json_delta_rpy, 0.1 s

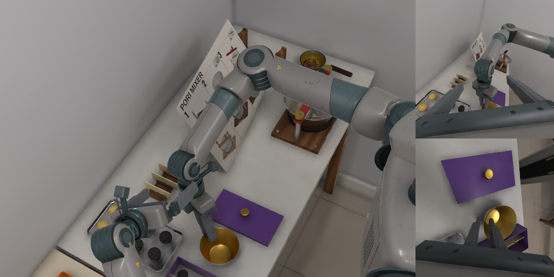R 535 -61 55, -26 22 -94, -72 60 34, 24. L 610 -12 333, -14 -84 -52, -92 -8 39, 128. Base. Camera 287 627 1448, 19 -58 -79, -97 -24 -5

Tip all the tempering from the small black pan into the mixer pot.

{"right": {"position": {"x": 3.1, "y": -2.7, "z": 17.9}}}
